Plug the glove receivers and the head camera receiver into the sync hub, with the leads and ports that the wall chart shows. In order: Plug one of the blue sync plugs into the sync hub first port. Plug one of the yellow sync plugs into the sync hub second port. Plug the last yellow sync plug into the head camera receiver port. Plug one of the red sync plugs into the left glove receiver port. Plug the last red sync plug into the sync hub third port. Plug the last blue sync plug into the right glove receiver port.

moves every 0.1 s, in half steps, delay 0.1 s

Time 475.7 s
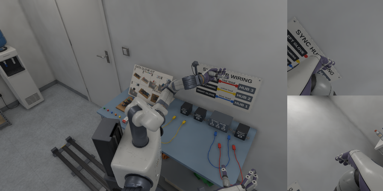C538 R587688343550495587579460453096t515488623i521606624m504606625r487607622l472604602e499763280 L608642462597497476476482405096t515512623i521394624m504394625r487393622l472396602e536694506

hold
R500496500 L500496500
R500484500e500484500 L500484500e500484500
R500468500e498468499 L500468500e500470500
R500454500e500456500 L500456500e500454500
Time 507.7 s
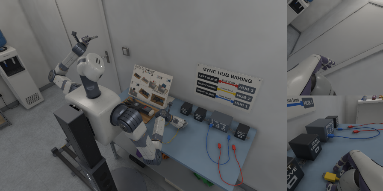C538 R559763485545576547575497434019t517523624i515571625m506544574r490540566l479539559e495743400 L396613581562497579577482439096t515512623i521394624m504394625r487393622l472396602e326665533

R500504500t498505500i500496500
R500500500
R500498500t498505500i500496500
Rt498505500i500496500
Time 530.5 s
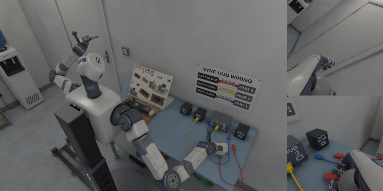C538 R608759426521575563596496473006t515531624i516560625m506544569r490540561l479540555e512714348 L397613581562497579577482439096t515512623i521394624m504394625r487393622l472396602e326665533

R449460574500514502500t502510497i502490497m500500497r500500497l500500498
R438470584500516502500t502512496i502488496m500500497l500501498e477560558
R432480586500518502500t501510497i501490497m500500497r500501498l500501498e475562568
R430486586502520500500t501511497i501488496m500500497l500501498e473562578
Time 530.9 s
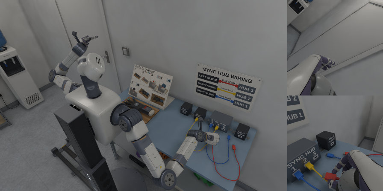C538 R598751441526575560593497463005t516532624i516560625m507544565r491540558l479540553e509723356 L396613581561497579577482439096t515512623i521394624m504394625r487393622l472396602e326665533

R428492585502522500500t501513496i502486495m500501498e469560585
R426496585502522500500t502515496i503485495r499501499l500501499e467554593
R426500585500522502500t502517495i503483494e466548597
R426502585500520502500t502515496i503485495r499501499e466540599
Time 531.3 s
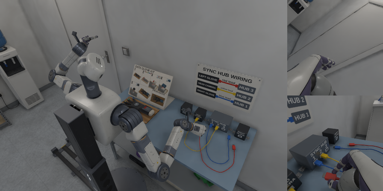C538 R583750458535575556586498449006t516532624i516560625m507545563r490541557l478541551e503736373 L396613581561497579577482439096t515512623i521394624m504394625r487393622l472396602e326665533

R426506585501520502500t501513496i501487495r500502499e463534600
R426508585501520502500t501511497i501488496e461526600
R428510585501518502500t501508498i501491497e478514589
R431512588500516500500e509500574
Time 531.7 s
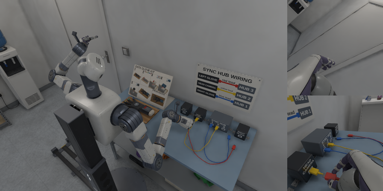C538 R568751475542575551578500437006t516532624i516560625m507545563r490543556l478542551e495743393 L396613581561497579577482439096t515512623i521394624m504394625r487393622l472396602e326665533

R440520586500512500500e524492563
R453524583t501510497e528488560
R474526574500502502500t501509497e521490557
R493524560t501510497e512492550
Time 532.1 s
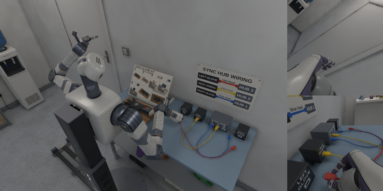C538 R557755492546575548573500432006t516532625i516560625m507545563r490543556l478542551e498742407 L396613581561497579577482439096t515512623i521394624m504394625r487393622l472396602e326665533

R506516543t502512497i502488496
R512508526t501510498i501490497
R511502513t501509498i501491497
hold
